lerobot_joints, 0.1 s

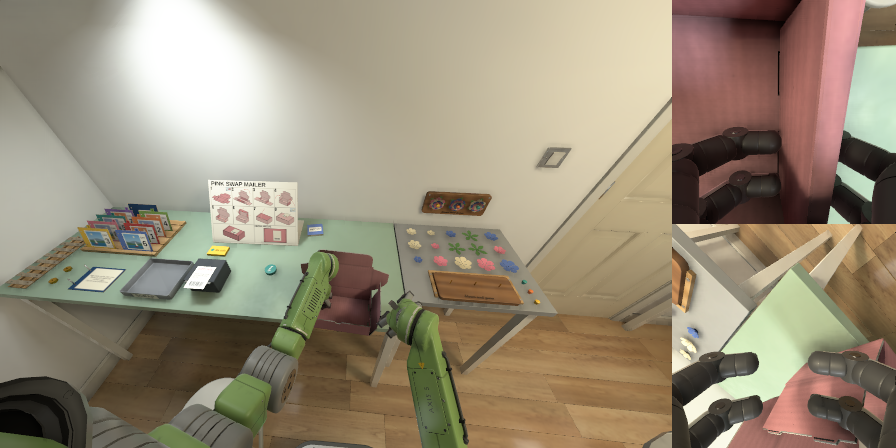R joints -10 -34 43 106 141 98 24, 478 -166 117, 58 -6 -82, -56 70 -44, 34, tips 19 -25 129, 18 25 129, -18 25 129, -18 -25 129. L joints -15 14 24 58 130 117 59, 560 117 0, 7 18 -98, 9 98 19, 6, tips 18 13 127, 18 -10 124, -18 -9 126, -18 12 129. Torso joints 734. Base. Camera 110 5 790, 76 5 -65, 6 -100 0
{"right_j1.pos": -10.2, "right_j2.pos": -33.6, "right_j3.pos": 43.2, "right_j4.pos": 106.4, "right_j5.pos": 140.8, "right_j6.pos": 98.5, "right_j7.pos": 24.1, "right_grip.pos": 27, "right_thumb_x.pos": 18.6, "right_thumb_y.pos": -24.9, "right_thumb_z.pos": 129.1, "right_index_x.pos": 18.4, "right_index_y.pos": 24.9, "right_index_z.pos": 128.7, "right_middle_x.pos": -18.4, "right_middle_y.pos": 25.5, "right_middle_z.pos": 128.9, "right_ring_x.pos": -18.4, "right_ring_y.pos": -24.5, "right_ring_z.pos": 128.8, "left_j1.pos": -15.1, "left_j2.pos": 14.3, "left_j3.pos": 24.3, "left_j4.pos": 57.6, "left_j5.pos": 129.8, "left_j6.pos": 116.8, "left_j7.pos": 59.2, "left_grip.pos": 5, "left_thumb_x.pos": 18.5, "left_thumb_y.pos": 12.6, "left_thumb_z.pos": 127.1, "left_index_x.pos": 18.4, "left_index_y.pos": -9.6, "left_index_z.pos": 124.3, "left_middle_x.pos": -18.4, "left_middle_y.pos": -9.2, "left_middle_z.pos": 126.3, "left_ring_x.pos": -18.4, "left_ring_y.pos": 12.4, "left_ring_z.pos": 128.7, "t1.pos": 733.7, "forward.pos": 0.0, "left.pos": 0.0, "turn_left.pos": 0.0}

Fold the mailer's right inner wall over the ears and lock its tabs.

{"right_j1.pos": -9.6, "right_j2.pos": -32.1, "right_j3.pos": 40.2, "right_j4.pos": 107.2, "right_j5.pos": 142.4, "right_j6.pos": 94.7, "right_j7.pos": 36.0, "right_grip.pos": 12, "right_thumb_x.pos": 18.6, "right_thumb_y.pos": -17.7, "right_thumb_z.pos": 126.4, "right_index_x.pos": 18.4, "right_index_y.pos": 12.9, "right_index_z.pos": 124.7, "right_middle_x.pos": -18.4, "right_middle_y.pos": 12.5, "right_middle_z.pos": 124.9, "right_ring_x.pos": -18.4, "right_ring_y.pos": -12.5, "right_ring_z.pos": 124.8, "left_j1.pos": -15.5, "left_j2.pos": 15.3, "left_j3.pos": 22.3, "left_j4.pos": 56.0, "left_j5.pos": 130.0, "left_j6.pos": 114.6, "left_j7.pos": 61.1, "left_grip.pos": 0, "left_thumb_x.pos": 18.5, "left_thumb_y.pos": 8.8, "left_thumb_z.pos": 125.6, "left_index_x.pos": 18.4, "left_index_y.pos": -8.3, "left_index_z.pos": 124.3, "left_middle_x.pos": -18.4, "left_middle_y.pos": 0.6, "left_middle_z.pos": 123.0, "left_ring_x.pos": -18.4, "left_ring_y.pos": -0.7, "left_ring_z.pos": 123.2, "t1.pos": 732.7, "forward.pos": 0.2, "left.pos": 0.0, "turn_left.pos": 0.0}
